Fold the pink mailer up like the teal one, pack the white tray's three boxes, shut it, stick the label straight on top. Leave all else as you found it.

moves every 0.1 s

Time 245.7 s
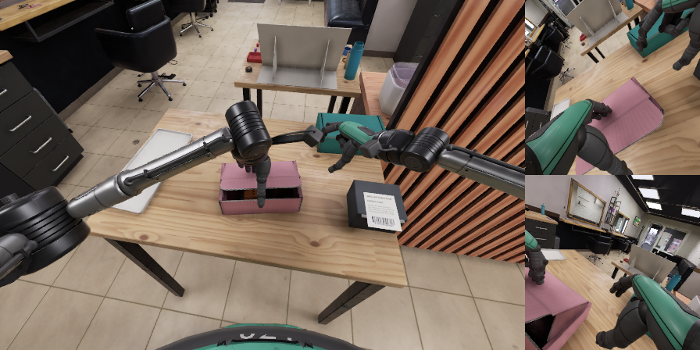C550 R540604356459590517470469590073t515503625i523591626m506591625r490541566l478539560e620554261 L498606333501598480507480402096t515512623i521394624m504393625r488393622l473399604e421574288 E501548

R491499513502482492500 Lm500501501
R485500512501482492500
R481501511501482492500
R479502510501482493500
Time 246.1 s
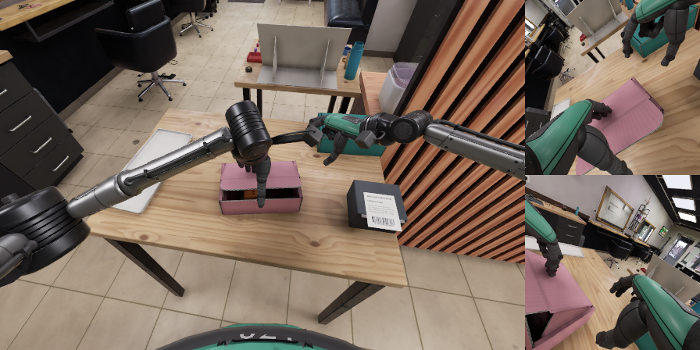C550 R534605361466594509444472578073t515503625i523591626m506591625r490541566l478539560e615552271 L498606333501598480507480402096t515512623i521394624m504393626r488393622l473399604e421574288 E501548

R478503510502482493500
R478503511502482492500
R478503511502482492500
R478503511502483492500 Lm501501500
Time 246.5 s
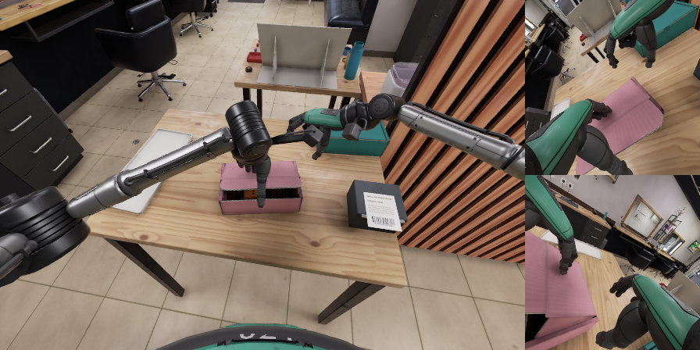C550 R525606365475597504423477560073t515503625i523591626m506591625r490541566l478539560e606555281 L498606333501598480507480402096t515512623i521394624m504393626r488393622l473399604e421574288 E501548

R478503510502483493500
R478503510501482493500e470498525
R478503511501482492500 L501501499
R478503511502483492500 Lm500501500
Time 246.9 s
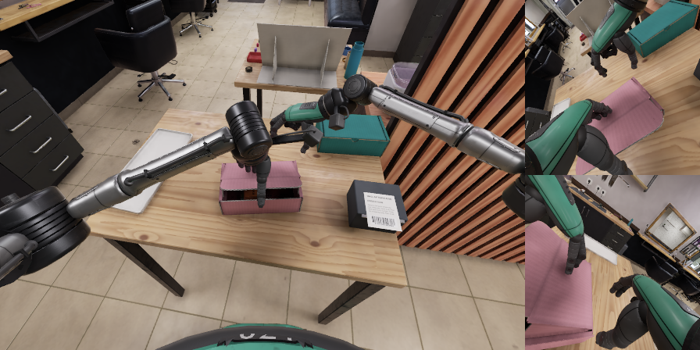C550 R516608370485599501409485538073t515503625i523591626m506591625r490541566l478539560e593555291 L498606333501598480507480402096t515512623i521394624m504394625r488393622l473399604e421574288 E501548

R478503510502483492500
R478502510502482492500
R477505510501482492500
R475509509501483493500
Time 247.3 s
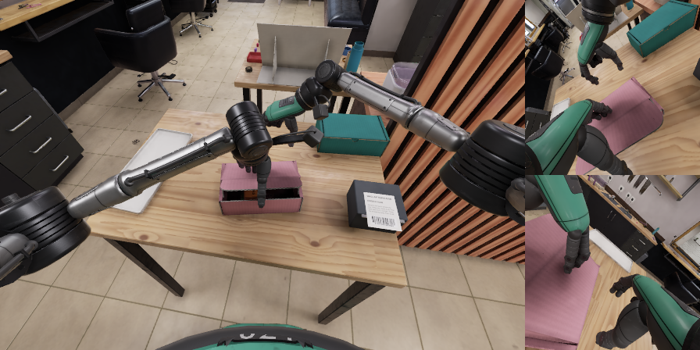C550 R507610374495600500401495513073t515503625i523591626m506591625r490541566l478539560e575554300 L498606333501598480507479402096t515512623i521394624m504393625r488393622l473399604e421574288 E501548

R474517504501486494500
R475528498502492496500
R480532494501497498500
R487527494
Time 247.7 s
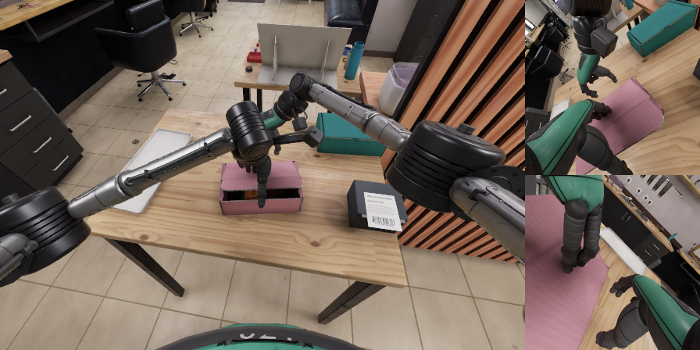C550 R498620373500600501400500502073t515503625i523591626m506591625r490541566l478539560e557555302 L498606333501598480507479402096t515512623i521394624m504394625r488393622l473399604e421574288 E501548

R492516497
Lm500501501
hold
hold
hold
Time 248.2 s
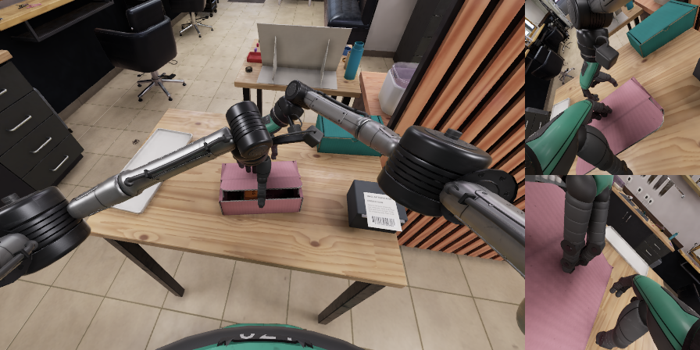C550 R496623373500600501400500502073t515503625i523591626m506591625r490541566l478539560e554557301 L498606333501598480507479402096t515512623i521394624m504394625r488393622l473399604e421574288 E501548

R502503496 L501498505492501500500
R503506491500501500500 L502497509486501499500
R503506492 L502498508491501499500
R502502495500501500500 L502502504500501500500
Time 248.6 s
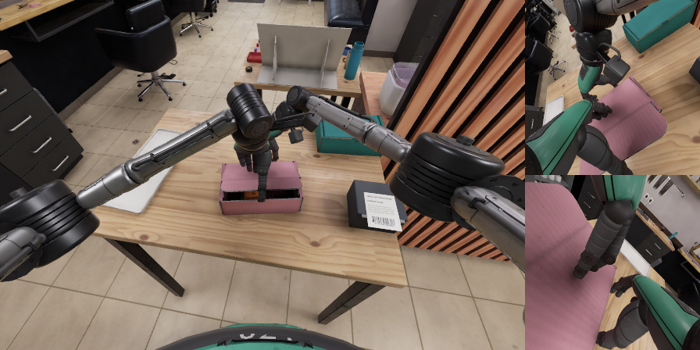C550 R497625370500600501400500503073t515503625i523591626m506591625r490541566l478539560e559559300 L498605335502595468505468405096t515512623i521394624m504394626r488393622l473399604e424573290 E501548

R500500498 L500504501506500500500e494499499
L499506500509500500500
L499506499512500500500
L500506499514500500500m500499499
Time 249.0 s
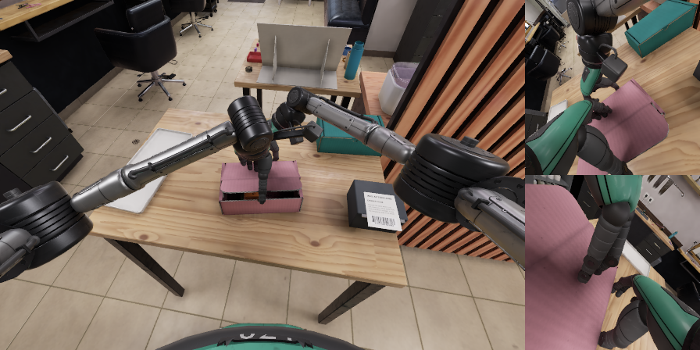C550 R497625370500600501400500503073t514503625i523591626m506591625r490541566l478539560e561559300 L499607335501598480505480402096t515514622i521394624m504394626r488393622l473399604e422573289 E501548

Rt501502500m500498500 L500505500514500501500
Rt501507500i500498500m500496500r500500498l501500498 L500505500514500501500t500497501
Rt501509500i500496500m500495500r500500497 L500505501515500501500t500495502
Rt502507500m500498500r500500497l501501497 L499505502515500500500t501494502
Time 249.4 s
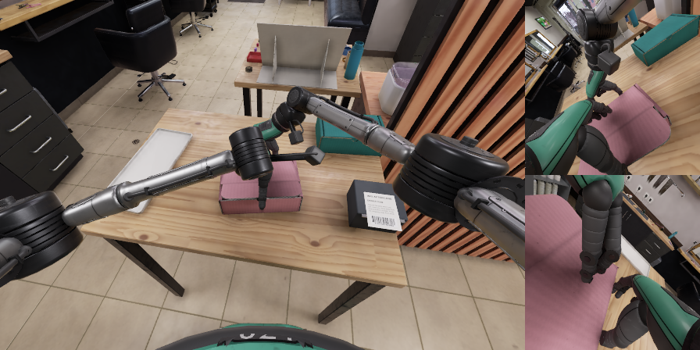C550 R497625370500600501400500504067t513507625i522590626m506587625r490541564l479539558e560559300 L499609336500600500505500400096t515517621i521394624m504394625r488393622l473399604e418575286 E501548

Rt502502500i501497500m500501500r500500497 L499505505512499500500t501492503
Rt503500500i501498500r500500497l500500498 L499506509510499501500t501489504
Rt503498500i502499500m500502500l500500498 L499507513509500501500t500486505
Rm500502500r500501499 L498508515508500500500t499487505i500503501m500503500r500503500l499499499
